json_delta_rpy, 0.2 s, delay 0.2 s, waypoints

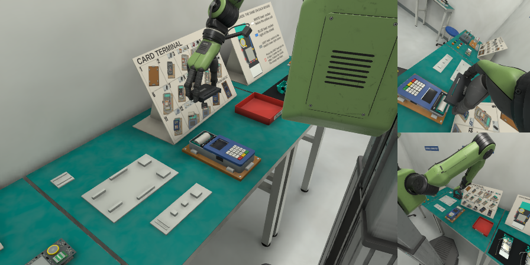R 370 -200 1027, 0 0 -100, 30 95 0, 79, tips 15 0 125, 23 95 127, 6 94 126, -10 43 55. Base. Camera 99 566 1443, 29 -77 -57, -94 -35 0

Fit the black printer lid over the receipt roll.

{"arm": {"position": {"x": 0.0, "y": 0.0, "z": -50.0}, "rotation": {"roll": 0.3, "pitch": -0.3, "yaw": -0.1}, "grip": 0.68, "thumb": {"thumb_x": 0.4, "thumb_y": 14.0, "thumb_z": 1.0}, "index": {"index_x": -0.1, "index_y": -4.4, "index_z": 0.7}, "middle": {"middle_x": -0.1, "middle_y": -8.4, "middle_z": -0.2}, "ring": {"ring_x": 0.0, "ring_y": 0.0, "ring_z": -0.1}}}
